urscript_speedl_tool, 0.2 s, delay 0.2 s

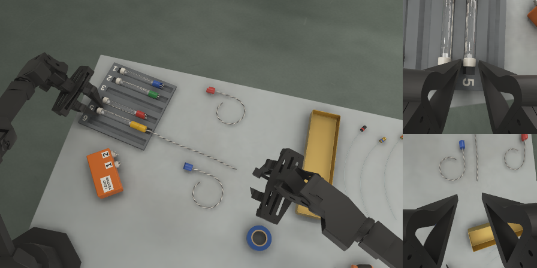R 127 799 197, -30 91 30, 41 -16 90, 36. L -305 944 447, 46 87 -20, -40 0 -92, 26. Camera 1785, 0 93 36, 100 0 0

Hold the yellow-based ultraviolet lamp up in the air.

speedl(in_tool([0.000, 0.000, 0.000, 0.00, 0.00, 0.00]), a=5) # right
rq_move(115) # right
speedl(in_tool([0.008, 0.009, -0.112, 0.08, -0.09, 0.00]), a=5) # left
rq_move(154) # left
